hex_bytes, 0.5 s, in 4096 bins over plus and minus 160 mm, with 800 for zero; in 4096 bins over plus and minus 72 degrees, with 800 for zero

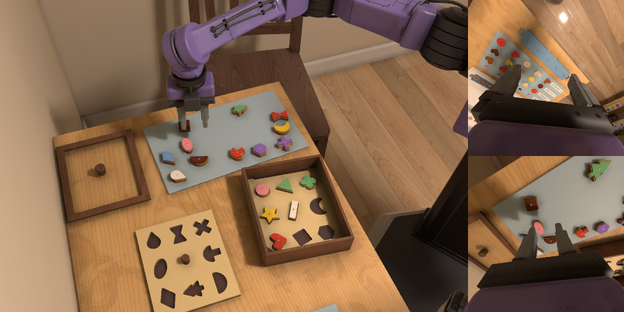R -88 815 719, 1 100 -1, 99 0 12, 37. L 319 666 187, 0 100 0, 80 0 -59, 94. Base. Camera 1694, 0 80 61, 100 0 0

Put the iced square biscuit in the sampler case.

9B771F96A80280881A9A7800800800800800800000800800800
